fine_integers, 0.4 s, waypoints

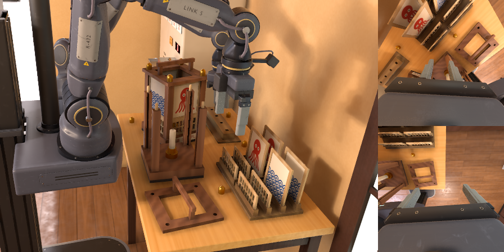R 380 -387 364, 0 0 -100, 0 -100 0, 110. L 496 -97 263, 5 -8 -100, -82 -58 0, 38. Base. Camera -10 -1144 756, 32 84 -44, 94 -32 6
38050,-38667,36438,-31398,7,17,11000,49644,-9677,26325,27485,-14222,1260,3765,0,0,0

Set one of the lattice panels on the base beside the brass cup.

38038,-38681,36427,-31406,8,14,11000,53234,-10076,19184,22997,-21180,244,3765,4,-7,1
